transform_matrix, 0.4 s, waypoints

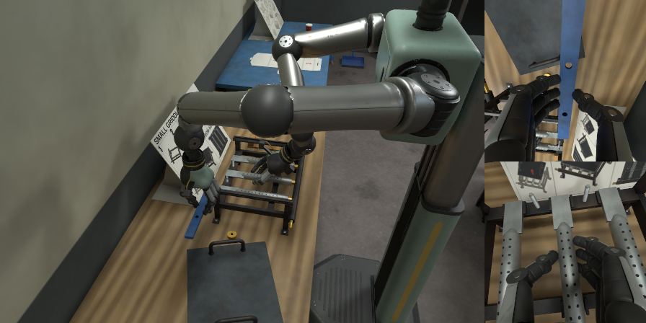R 466 4 77, 64 -3 -77, -6 -100 0, 27, tips 0 -20 144, 23 21 146, 0 24 147, -23 15 146. L 578 272 179, -7 0 -100, 100 -1 -7, 17, tips 0 20 144, 23 -15 146, 0 -15 146, -23 -14 146. Base. Camera 286 985 933, 18 -76 -62, -97 -23 -1
right matrix: 0.770 -0.055 0.635 0.466 -0.044 -0.998 -0.033 0.004 0.636 -0.003 -0.772 0.077; gripper: 0.027; thumb: 0.000 -0.020 0.144; index: 0.023 0.021 0.146; middle: 0.000 0.024 0.147; ring: -0.023 0.015 0.146
left matrix: 0.007 0.997 -0.071 0.578 1.000 -0.007 0.002 0.272 0.002 -0.071 -0.997 0.179; gripper: 0.017; thumb: 0.000 0.020 0.144; index: 0.023 -0.015 0.146; middle: 0.000 -0.015 0.146; ring: -0.023 -0.014 0.146
base: 0.000 0.000 0.000

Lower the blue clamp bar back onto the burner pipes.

right matrix: 0.770 -0.055 0.635 0.466 -0.044 -0.998 -0.033 0.005 0.636 -0.002 -0.772 0.084; gripper: 0.034; thumb: 0.000 -0.027 0.144; index: 0.023 0.025 0.147; middle: 0.000 0.025 0.147; ring: -0.023 0.026 0.147
left matrix: 0.007 0.998 -0.070 0.578 1.000 -0.007 0.004 0.272 0.003 -0.070 -0.998 0.180; gripper: 0.003; thumb: 0.000 -0.018 0.123; index: 0.023 0.011 0.132; middle: 0.000 0.002 0.139; ring: -0.023 0.012 0.133
